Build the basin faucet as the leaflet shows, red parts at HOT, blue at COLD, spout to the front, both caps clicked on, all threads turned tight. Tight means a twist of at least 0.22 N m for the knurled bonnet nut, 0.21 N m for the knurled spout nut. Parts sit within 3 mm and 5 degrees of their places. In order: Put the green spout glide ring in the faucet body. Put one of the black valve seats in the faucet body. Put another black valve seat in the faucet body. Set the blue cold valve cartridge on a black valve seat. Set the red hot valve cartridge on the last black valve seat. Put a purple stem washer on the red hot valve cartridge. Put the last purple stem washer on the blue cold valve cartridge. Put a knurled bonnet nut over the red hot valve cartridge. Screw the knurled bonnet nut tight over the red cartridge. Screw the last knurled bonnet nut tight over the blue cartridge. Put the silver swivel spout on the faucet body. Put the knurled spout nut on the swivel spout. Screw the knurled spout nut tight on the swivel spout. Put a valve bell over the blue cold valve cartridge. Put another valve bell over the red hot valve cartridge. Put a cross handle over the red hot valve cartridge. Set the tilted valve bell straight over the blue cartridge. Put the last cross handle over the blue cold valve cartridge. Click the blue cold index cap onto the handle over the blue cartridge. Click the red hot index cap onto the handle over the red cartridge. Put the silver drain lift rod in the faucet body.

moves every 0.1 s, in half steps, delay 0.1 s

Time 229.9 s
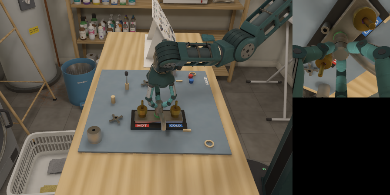C537 R514650436500600500510500400023t500479651i517510651m483510651e576595446

R500498500498458501500
R500498500500414500500
R501498502500394500500
R501500502500390500500
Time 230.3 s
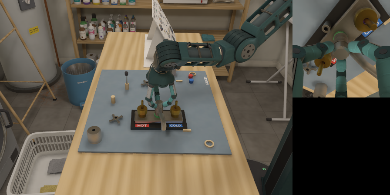C537 R514650436500600500533500405027t500478651i519511651m482510652e579600447

R501502502500390500500
R501502502500392500500
R501500502500392500500
R500500500500398500500t500497501i502501501m499501501
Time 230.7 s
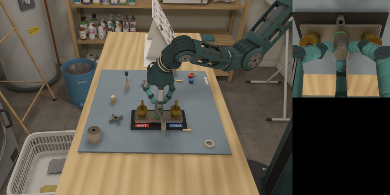C537 R514650436500600500592500460027t500477651i519511651m482510652e589610453

R498500501498436501500t500502500i496497499m505497498
R498500501498486501500t500507498i489494496m511494495
R501500502500544500500t500512495i484491492m516491492
R500500500502588499500t500509496
